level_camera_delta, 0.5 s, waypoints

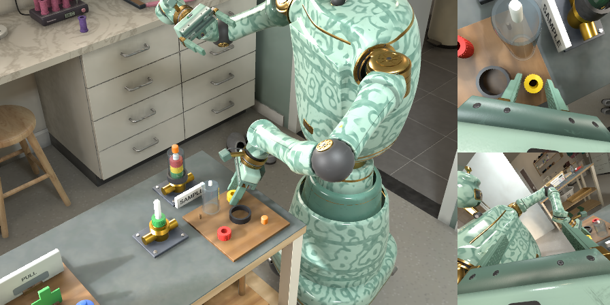R -39 778 1531, 67 7 -74, -70 40 -59, 110. L 5 1115 1254, -39 92 -3, -8 -1 100, 47. Camera 1141, 0 61 79, 100 1 0

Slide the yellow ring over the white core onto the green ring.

R500500500500500500500 L500500500500500500475
